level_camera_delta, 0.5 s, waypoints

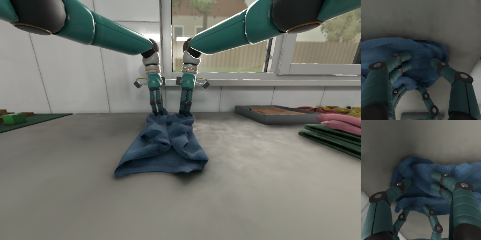R 14 95 489, -13 99 0, 0 0 -100, 37, tips 0 -28 145, 12 27 147, -12 27 147. L -88 94 507, 12 99 1, 0 -1 100, 38, tips 0 28 145, 12 -27 147, -12 -27 147. Base. Head 0 15. Camera 911, 0 26 97, 100 0 0

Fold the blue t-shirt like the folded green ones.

R500517500500500500499t500500500i500500500m500500500 L500517500500500500500t500500500i500501500m500501500 B500500500 E501500
